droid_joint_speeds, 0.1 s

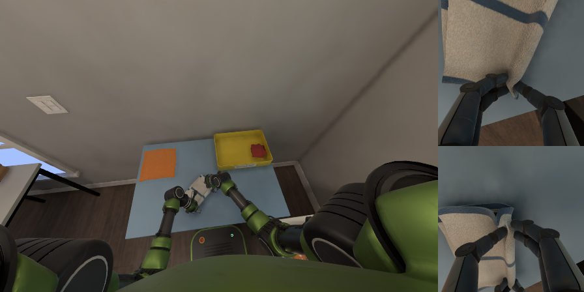R joints -27 -4 81 24 -42 148, 416 -3 812, -5 4 -100, -67 -74 0, 6, tips 0 -14 143, 12 8 145, -12 10 147. L joints -9 -16 92 37 -92 65, 300 122 814, 1 0 -100, -50 -87 -1, 6, tips 0 12 144, 12 -13 147, -12 -10 145. Torso joints 785. Base. Head -8 56. Camera 102 -9 1779, 55 -8 -83, -14 -99 0

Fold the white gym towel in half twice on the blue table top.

[0.40, 0.25, -0.35, 0.81, -0.54, -0.49, 1.00, 0.000, 0.000, 0.000, 0.000, 0.000, 0.000, 0.000, 0.000, 0.000, 0.00, 0.00, 0.00, 0.00, 0.00, 0.00, 1.00, 0.000, 0.000, 0.000, 0.000, 0.000, 0.000, 0.000, 0.000, 0.000, 0.000, 0.000, 0.000, 0.00, 0.00, 0.00]
